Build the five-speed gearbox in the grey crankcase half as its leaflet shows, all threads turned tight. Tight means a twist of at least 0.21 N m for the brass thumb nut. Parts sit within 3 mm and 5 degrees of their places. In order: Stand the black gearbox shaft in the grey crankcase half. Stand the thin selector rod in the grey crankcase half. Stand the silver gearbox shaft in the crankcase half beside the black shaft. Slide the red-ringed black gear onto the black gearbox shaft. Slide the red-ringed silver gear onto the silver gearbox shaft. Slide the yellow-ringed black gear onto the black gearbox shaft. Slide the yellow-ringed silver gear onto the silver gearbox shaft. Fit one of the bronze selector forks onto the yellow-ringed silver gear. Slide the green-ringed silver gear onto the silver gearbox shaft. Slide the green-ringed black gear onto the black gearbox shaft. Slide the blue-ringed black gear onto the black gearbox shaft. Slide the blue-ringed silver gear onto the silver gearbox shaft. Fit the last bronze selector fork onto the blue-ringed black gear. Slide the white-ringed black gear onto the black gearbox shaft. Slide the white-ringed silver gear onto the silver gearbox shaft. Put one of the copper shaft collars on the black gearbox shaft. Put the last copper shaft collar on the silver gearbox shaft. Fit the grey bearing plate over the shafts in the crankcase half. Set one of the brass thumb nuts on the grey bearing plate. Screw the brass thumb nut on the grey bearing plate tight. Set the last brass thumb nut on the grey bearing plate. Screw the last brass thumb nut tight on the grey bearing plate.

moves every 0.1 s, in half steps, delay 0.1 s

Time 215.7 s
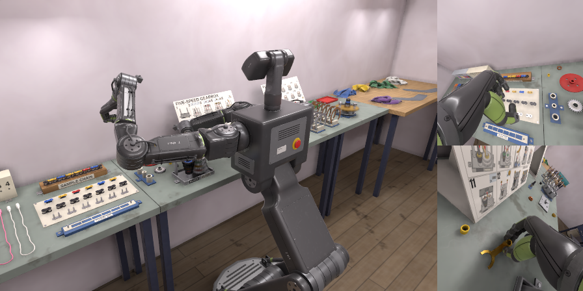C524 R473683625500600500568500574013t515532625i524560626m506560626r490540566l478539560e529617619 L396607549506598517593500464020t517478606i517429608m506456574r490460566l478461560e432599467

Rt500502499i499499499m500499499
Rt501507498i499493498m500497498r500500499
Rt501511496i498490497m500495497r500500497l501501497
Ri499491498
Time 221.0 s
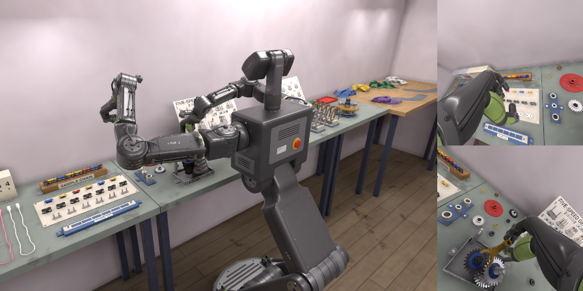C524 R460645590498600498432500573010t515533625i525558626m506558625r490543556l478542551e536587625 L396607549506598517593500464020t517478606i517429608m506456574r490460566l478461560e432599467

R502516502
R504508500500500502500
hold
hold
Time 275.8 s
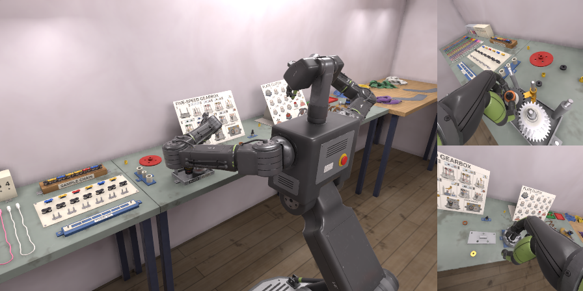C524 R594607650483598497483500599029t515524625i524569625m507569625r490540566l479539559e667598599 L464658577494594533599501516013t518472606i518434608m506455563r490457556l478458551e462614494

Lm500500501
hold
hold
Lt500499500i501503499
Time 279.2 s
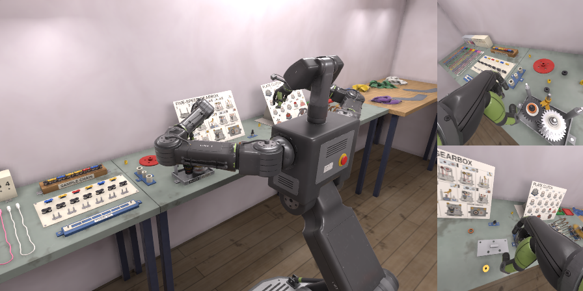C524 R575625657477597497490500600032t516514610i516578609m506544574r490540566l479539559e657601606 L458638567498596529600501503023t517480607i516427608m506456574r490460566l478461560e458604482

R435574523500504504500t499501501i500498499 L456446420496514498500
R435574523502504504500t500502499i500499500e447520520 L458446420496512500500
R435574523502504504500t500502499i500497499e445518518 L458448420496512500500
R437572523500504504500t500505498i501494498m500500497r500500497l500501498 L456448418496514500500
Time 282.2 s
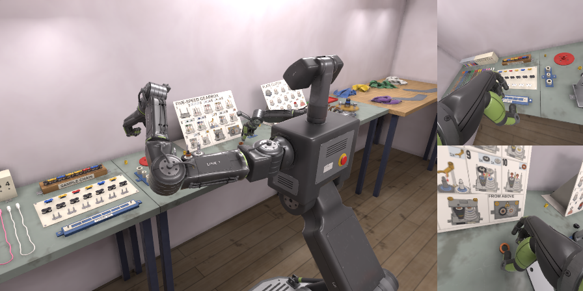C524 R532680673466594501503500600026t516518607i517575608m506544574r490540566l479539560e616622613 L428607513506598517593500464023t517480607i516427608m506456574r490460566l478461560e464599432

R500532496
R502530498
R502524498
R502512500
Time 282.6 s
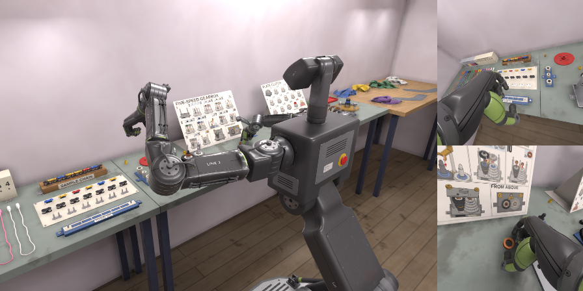C524 R531687672466594501503500600026t516518607i517575608m506544574r490540566l479539560e615626612 L428607513506598517593500464023t517480607i516427608m506456574r490460566l478461560e464599432

hold
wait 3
R502500500t500501500i500498500
Rt500505499i500495498m500500498r500500498l500500499
R500502500t500502500i500498500m499500500r500500499
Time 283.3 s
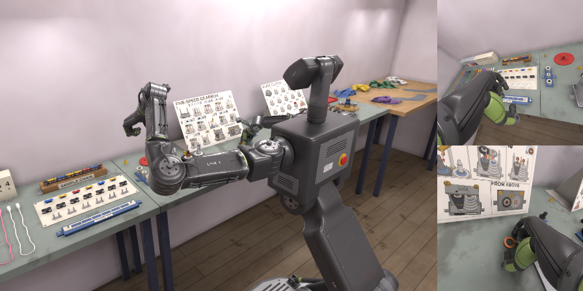C524 R531688672466594501503500600026t516518607i517575608m506544574r490540566l479539560e614627611 L428607513506598517593500464023t517480607i516427608m506456574r490460566l478461560e464599432

R502502500t501505499i501496499m500500498r500500498
R502504498t500499500i500499500m500500501r500500501
R502508498t500502500i500496499m500500499r500500499l500501499
R502508500t500505499i501494498m500500497r500500497l501500497
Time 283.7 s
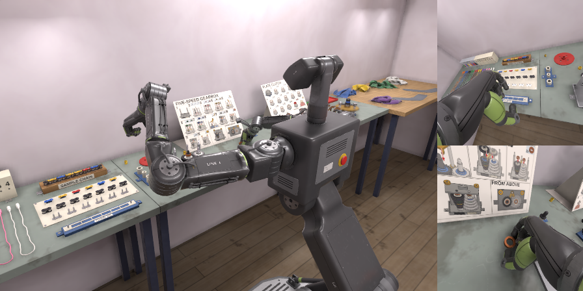C524 R531689672465594501503500600020t517522605i517570607m506544573r490540565l479539559e614627611 L428607513506598517593500464023t517480607i516427608m506456574r490460566l478461560e464599432

Rt500508499i501491498l501501497
Rt500508499i501492498m500500497r500500497 L502498502498500500500
Rt500507500i501494499m500500497r500500497l500500498
Rt501508499i501494498m500500497l500500498
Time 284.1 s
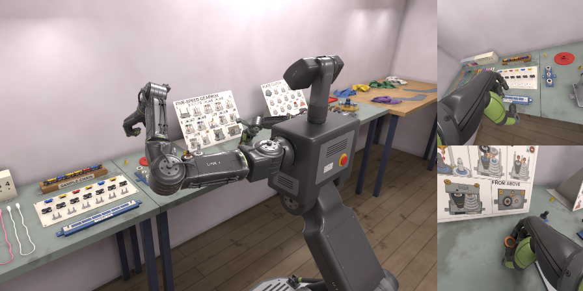C524 R531689672465594501503500600013t517526605i518565606m506544570r490540562l479540556e614627611 L428607513506598516593500464023t517480607i516427608m506456574r490460566l478461560e464599432

Ri501493498m500500497r500500497l500500498
Rt500508498i501492497m500500497r500501497l500501498
Rm500500497l500501498
Rm500500497l500501498
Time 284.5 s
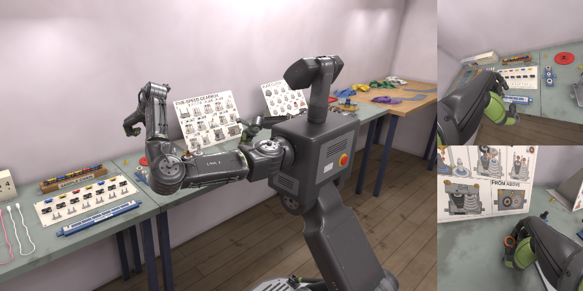C524 R531689672465594501503500600012t518527606i518566607m506544566r491540558l479540553e614627611 L428607513506599516593500464023t517480607i516427608m506456574r490460566l478461560e464599432

R504504500m500501498r499501498
R504496500
R504486500
R502472500r500502499l500501499
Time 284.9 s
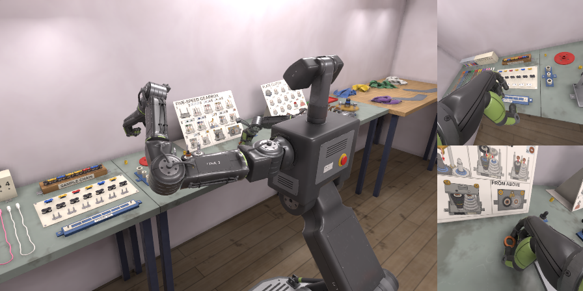C524 R531689672466594501503500600012t518528606i517566607m506545563r490541556l478541551e614627611 L428607513506599516593500464023t517480607i516427608m506456574r490460566l478461560e464599432

R502464498t500504498i501493498m500500499
R504474498t500502499i501496499
hold
R500496500m500500501r500500501l500500501
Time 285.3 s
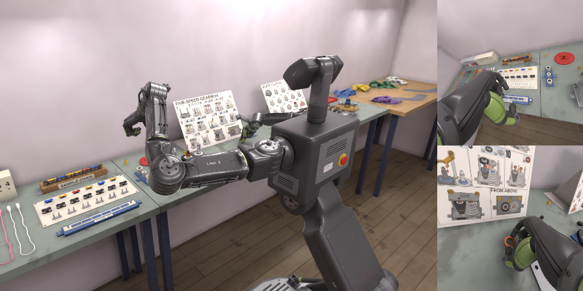C524 R531684672466594501503500600013t517528606i518566607m506545562r490543556l478542551e615625612 L428607513506599516593500464023t517480607i516427608m506456574r490460566l478461560e464599432

hold
hold
hold
R501486480500494500500
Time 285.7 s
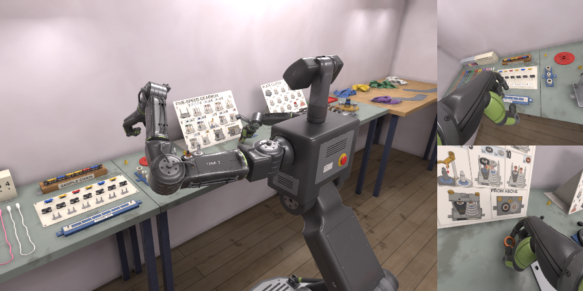C524 R531684672466594501503500600013t517528606i518566607m506545563r490543557l478542552e615625612 L428607513506599516593500464023t517480607i516427608m506456574r490460566l478461560e464599432

R498474458500486500500
R493464434500484500500e528480507
R488462414500486500500i501495498
R482462403500486500500
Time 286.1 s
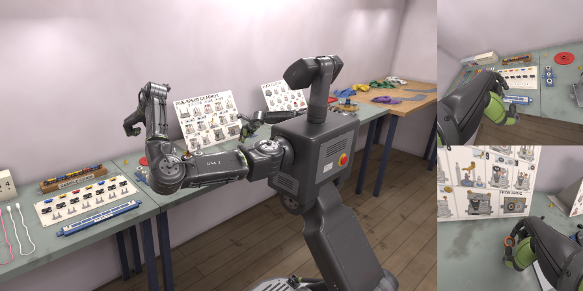C524 R530678662466594499494499600013t517528606i518566607m506545564r490543557l478542552e620623613 L428607513506599516593500464023t517480607i516427608m506456574r490460566l478461560e464599432

R478462401498488500500t500503498
R472462401498488500500t500504498i501493497m500500499r500500499
R468464401500488498500t500505498l501500499
R462464404500488500500t500506497i501492496e472486503
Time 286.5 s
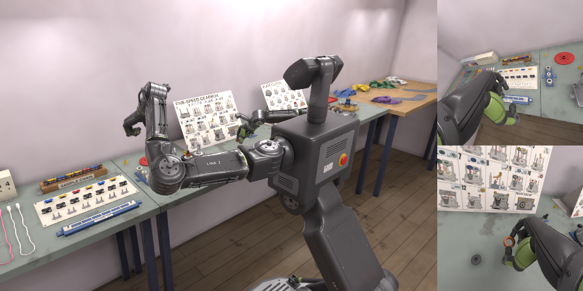C524 R524670641466594495486500599012t517528606i518566607m506545563r490543556l478542552e623621613 L428607513506599516593500464023t517480607i516427608m506456574r490460566l478461560e464599432

R458462406498490500500t500507497i501491496
R454462410498490500500
R450462412500490500500t500504498i501493497 L504496500
R446464414500488500500t500502499i501496499
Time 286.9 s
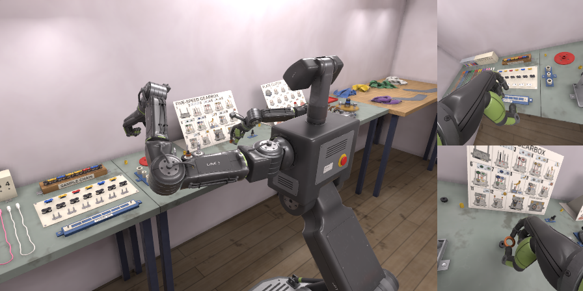C524 R514662621466594493478500598012t517528606i518566607m506545563r490543556l478542551e615618613 L428607513506599516593500464023t517480607i516427608m506456574r490460566l478461560e464599432

R442462416500488500500e427482489
R436462421498488500500i500496498m500500501l500500501e423476485
R433462425498488500500
R427464431500488500500
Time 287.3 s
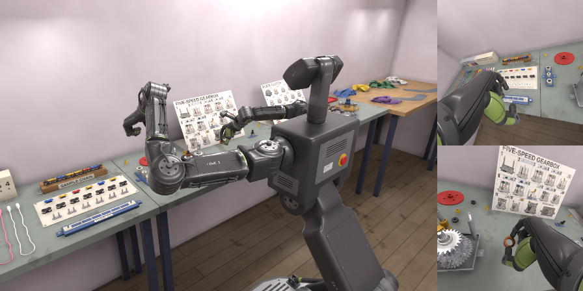C524 R503656605467594490471500596012t517528606i518566608m506545563r490543556l478542551e600615611 L428607513506599516593500464023t517480607i516427608m506456574r490460566l478461560e464599432

R423466435500486500500
R417468444500484500500
R420474453500484502500e428482461
R437484469500484502500i501495498e451486470
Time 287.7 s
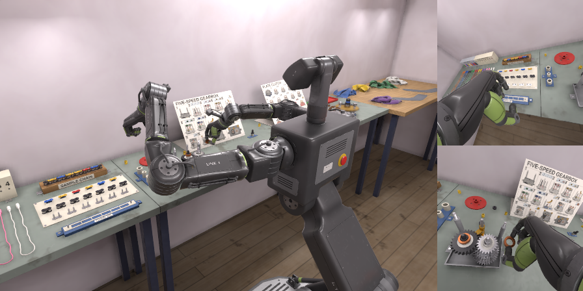C524 R483648590469594486460501591013t517528606i517566607m506545564r490543556l478542551e582612604 L428607513506599516593500464023t517480607i516427608m506456574r490460566l478461560e464599432

R459494484500484502500t500503498i501494498e471496481
R482502493500490502500t500504498m500500499e486500491
Rt500502499i501496499e494498496
Ri501496498
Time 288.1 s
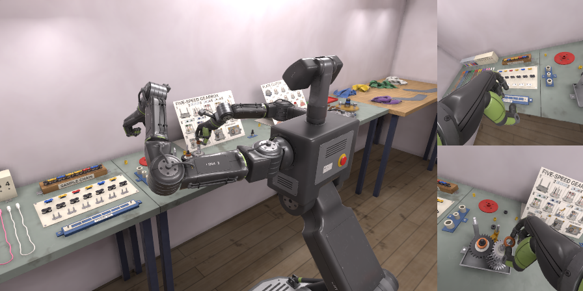C524 R475648586470594483451500587012t517528606i517566607m506545563r490543556l478542551e575611600 L428607513506599516593500464023t517480607i516427608m506456574r490460566l478461560e464599432

hold
Rm500500501
hold
hold
R500506496
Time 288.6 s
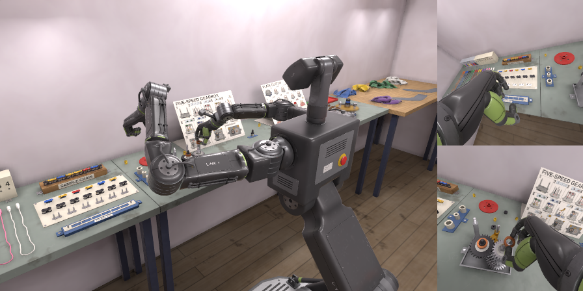C524 R475648586470594483452500587013t517528606i518566607m506545563r490543556l478542551e575610600 L428607513506599516593500464023t517480607i516427608m506456574r490460566l478461560e464599432

R496516490
R496522492
R500522496502500500500
R502520500
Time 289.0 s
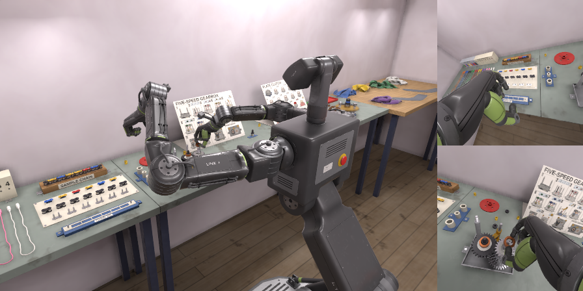C524 R474651585470594483452500588013t517528606i518566607m506545564r490543556l478542551e574612599 L428607513506599516593500464023t517480607i516427608m506456574r490460566l478461560e464599432

R504518500
R504516500
R504516500
R502516500
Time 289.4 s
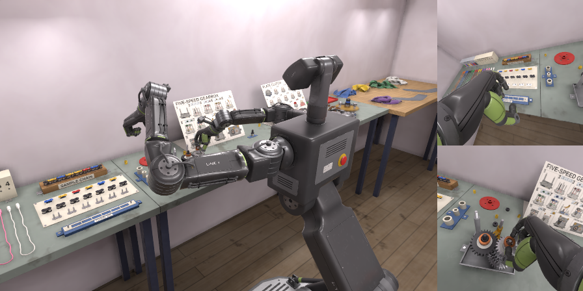C524 R474655585470594484452499588013t517528606i518566607m506545564r490543556l478542551e574615599 L428607513506599516593500464023t517480607i516427608m506456574r490460566l478461560e464599432

R502516500
R502510500
hold
Ri500495498
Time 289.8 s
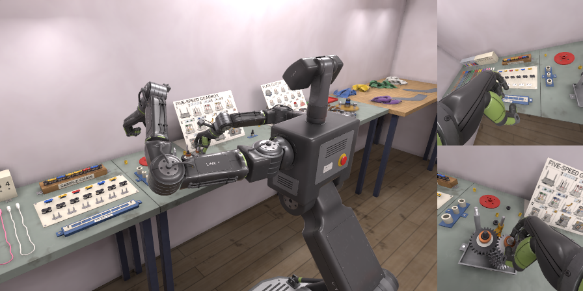C524 R474658584469594484452499588013t517528606i518566607m506545564r490543556l478542551e574617598 L428607513506599516593500464023t517480607i516427608m506456574r490460566l478461560e464599432

Rt500504498i501494498
Rt499505498i501493498m500500499
Rt499506497i501492497
Ri501491497l500500499
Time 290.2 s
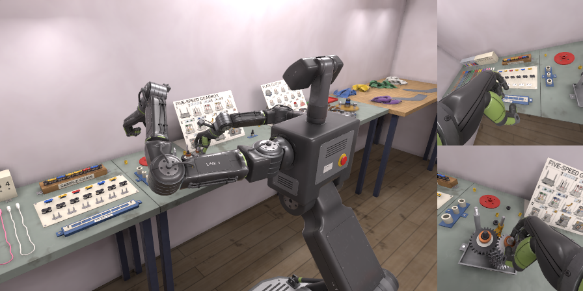C524 R474658585469594484452499588013t518528606i518566607m506545563r490543556l478542551e574617598 L428607513506599516593500464023t517480607i516427608m506456574r490460566l478461560e464599432

Rt500507497
Rt500505498i501493498
Rt500502499i500497499l500500501
Rt500499500i500501500
Rt500496501i500503500
Rt499494500i499505500
Rt499492501i499507500m500499505r500498504l501498502
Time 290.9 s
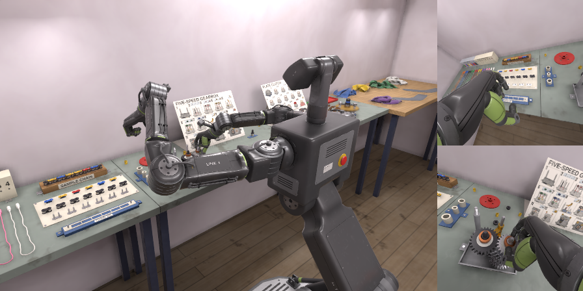C524 R474659585470594484452499588014t517526606i517567607m506545563r490543556l478542552e574617598 L428607513506599516593500464023t517480607i516427608m506456574r490460566l478461560e464599432

Rt499496500i499505500m500499506r500499504l501499503
Rm500500506r500498507l501498505
Rm500500506
Rm500500505r500500504l500500503
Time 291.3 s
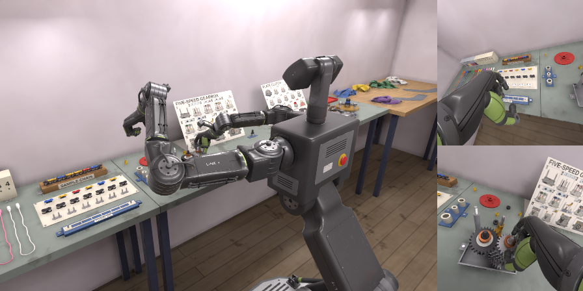C524 R474659585470594484452499588024t516520607i516574607m506544568r490541560l478540555e574617598 L428607513506599516593500464023t517480607i516427608m506456574r490460566l478461560e464599432

Rm500499504r500500502l500500502
Rr500500502
Rm500500501
R504494500r500500502l501500501
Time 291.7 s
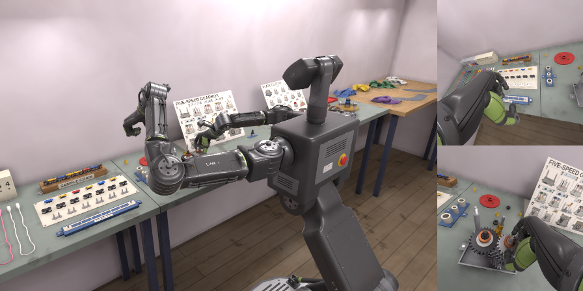C524 R474659585470594484452499588023t516520607i516574607m506543574r490541565l478540558e574617598 L428607513506599516593500464023t517480607i516427608m506456574r490460566l478461560e464599432

R504478500
R504460500
R510444500500498498500l500499501
R520440503502498494500
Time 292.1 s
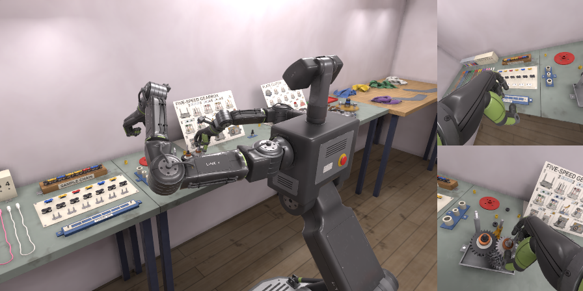C524 R474654585470594484452499587023t516520607i516574607m506544574r490541566l479540559e574615599 L428607513506599516593500464023t517480607i516427608m506456574r490460566l478461560e464599432

R549460512504498492500e525468521
R575486521506496492500
R577500525504496494500
R563504521502498496500
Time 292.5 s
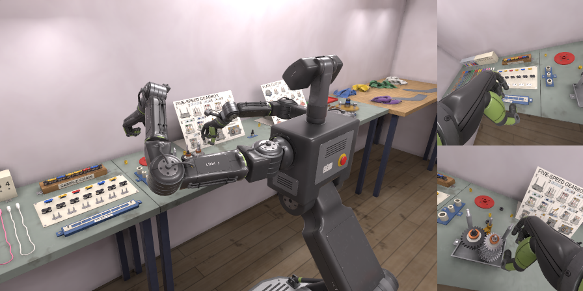C524 R485647588475596487450499586023t516520607i516574607m506544574r490541566l479539560e580609603 L428607513506598516593500464023t517480607i516427608m506456574r490460566l478461560e464599432

R536502510
R512500501500500498500
hold
hold
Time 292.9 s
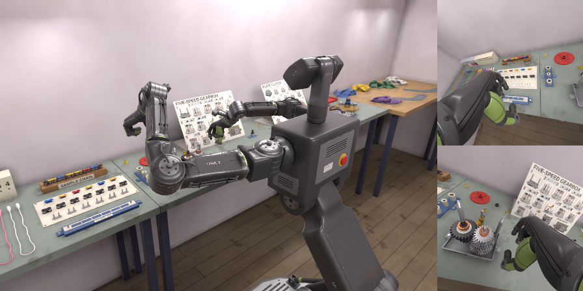C524 R492648590477596487449500586023t516520607i516574607m506544574r490541566l479539560e587610607 L428607513506599516593500464023t517480607i516427608m506456574r490460566l478461560e464599432

Ri500500501
Rt501498504i500503506m500500504
Rt502490513i501513515m499505523
Rt502479517i503524516m499528544
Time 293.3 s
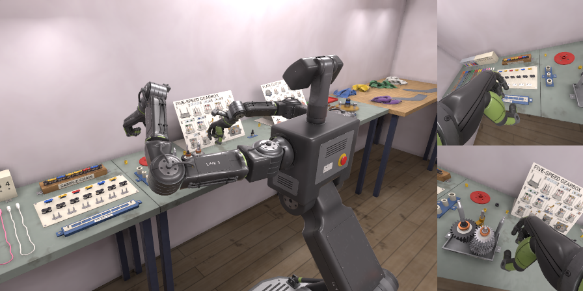C524 R491648590477596487449500586025t517519609i516576611m506543576r490541566l479539560e586610607 L428607513506599516593500464023t517480607i516427608m506456574r490460566l478461560e464599432

Rt498472512i505526510m500552545
Rt498479505i505515504m501556528
Ri505506500m502539508
Rt499495499i503503499m501518500
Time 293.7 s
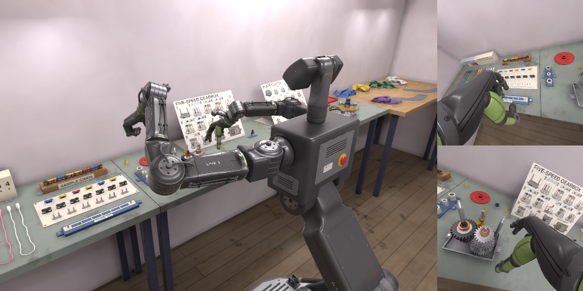C524 R491648590477596487449500586093t516491624i521603625m506596626r490541566l479539560e586610607 L428607513506599516593500464023t517480607i516427608m506456574r490460566l478461560e464599432

hold
hold
R519494515502498496500t500505501i500495500m500494500
R536490534504496494500t500511501i500489500m500488500
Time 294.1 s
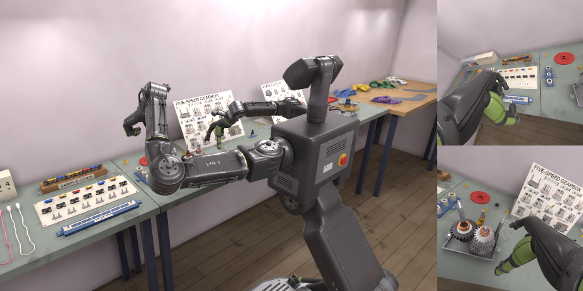C524 R492648590477596487449500586096t515488623i523602625m506606625r490541566l479539560e586610607 L428607513506599516593500464023t517480607i516427608m506456574r490460566l478461560e464599432

R552494554506496494500t500513501m500488500
R567504565504498494500t500513500m500488500e563496523
R575512571504498494500t499512500i501493499m500488500e573496523
R575514573504498494500t499513500i500489500m500488500e581498520
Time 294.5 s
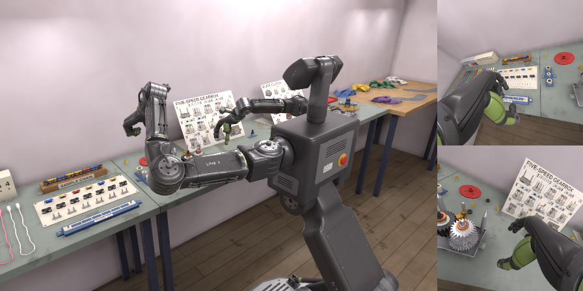C524 R504648603483598490447500585073t515503624i523591625m506591625r490541566l479539560e597609611 L428607513506599516593500464023t517480607i516427608m506456574r490460566l478461560e464599432

R575516573502498494500t500513500i500488500m500488500
R575518575502498496500t500511500i500488500m500488500
R575518575504498496500t500509500i500489500m500489500
R575518575504498496500t500500499i500499500m500499500
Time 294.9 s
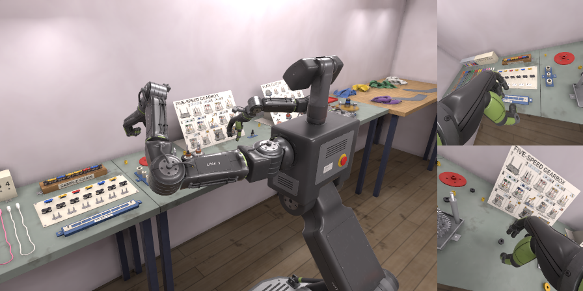C524 R519652619486599492446500584043t515518624i524577626m506576625r490541566l479539560e615610614 L428607513506598516593500464023t517480607i516427608m506456574r490460566l478461560e464599432

R575520575502498496500t501506499i500496499m500497499r500500498l500500498e572502497
R575520575502498496500t500503500i500497500m500497500r500499500l501500500e568496495
R575522573504500496500t500503501m500496500
R575524573504500496500t500501500i500499500m500499500r500500501l500500501
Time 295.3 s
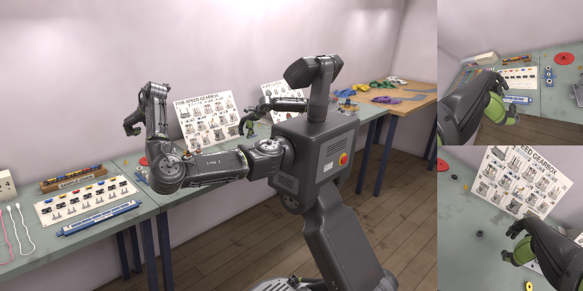C524 R535657635490599493444500583034t515523624i524571625m506571625r490540566l479539559e630610614 L428607513506599516593500464023t517480607i516427608m506456574r490460566l478461560e464599432

R573522575502498496500t501509498i500495499m500496499r500501498l500501499
R573522575502498496500t500501500i500499500m500499500r500501500l500501500
R573524573504498496500
R573524573504498496500i500502501m500502501l500500501
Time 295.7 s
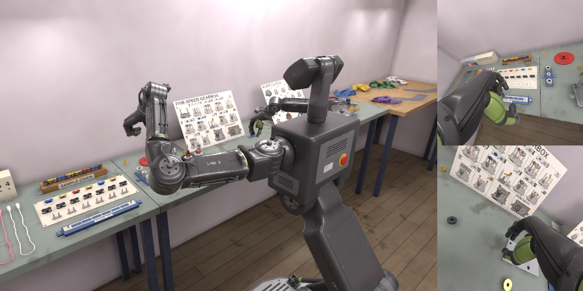C524 R551662651493600495443500582027t516527624i524568625m506569625r490541565l479540559e642612611 L428607513506599516593500464023t517480607i516427608m506456574r490460566l478461560e464599432

R571526569504498494500
R565528563506498494500t500499500i500501500m500501500e520498493
R550528550506498494500
R538524536506498494500
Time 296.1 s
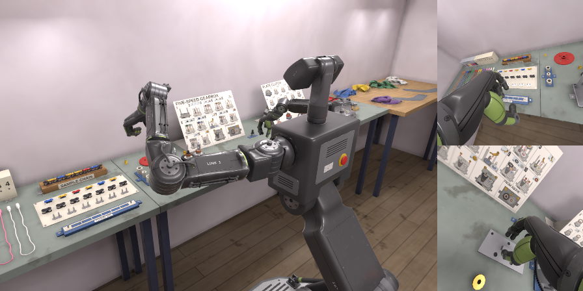C524 R565669666497600498442500581031t515524624i524570626m506570625r490541566l479539560e648612610 L429607513506599516593500464023t517480607i516427608m506456574r490460566l478461560e464599432

R519514515
R506504504502500498500
hold
hold
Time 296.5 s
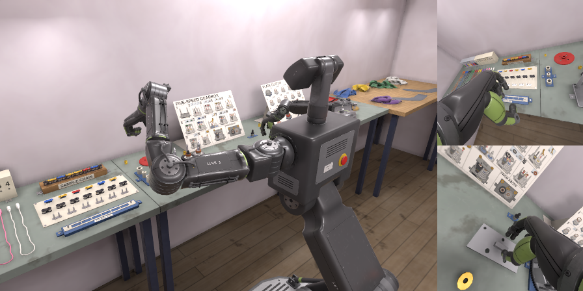C524 R569672670500600500441500581032t515523624i524570625m506570625r490541566l479539560e648613609 L429607513506599516593500464023t517480607i516427608m506456574r490460566l478461560e464599432

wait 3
R500498498
hold
R500498498
hold
hold
R504510502
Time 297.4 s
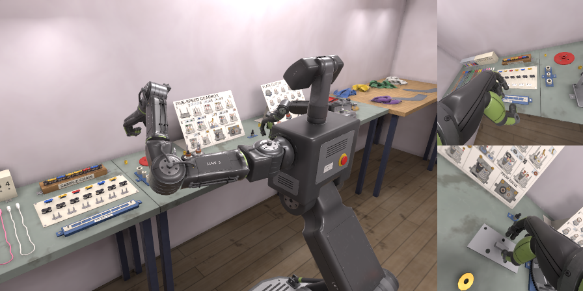C524 R568672669500600500441500581032t515523624i524570625m506570625r490541566l479539560e648613609 L429607513506599516593500464023t517480607i516427608m506456574r490460566l478461560e464599432

R508524504500502500500
R508534502
R504534502
R502532500500502500500
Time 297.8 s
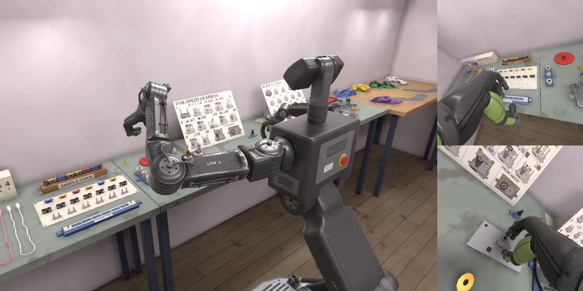C524 R569677670500600500442500581032t515523624i524570625m506571625r490541566l479539560e648615609 L429607513506599516593500464023t517480607i516427608m506456574r490460566l478461560e464599432

R500526500
R502514498
R502502498
hold
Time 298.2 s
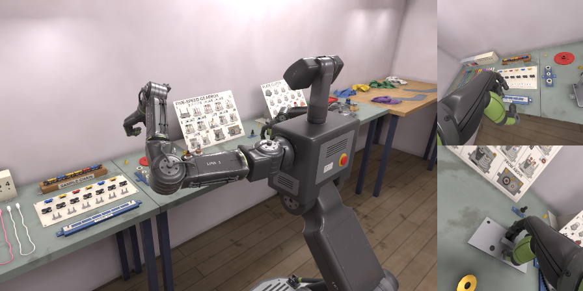C524 R570682670500600500443500582032t515523624i524570625m506571625r490541566l479539560e647617609 L428607513506599516593500464023t517480607i516427608m506456574r490460566l478461560e464599432

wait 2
Rt500505500i500495500m500495500
hold
Rt500505500i500495500m500495500
Rt500504500i500495500m500495500
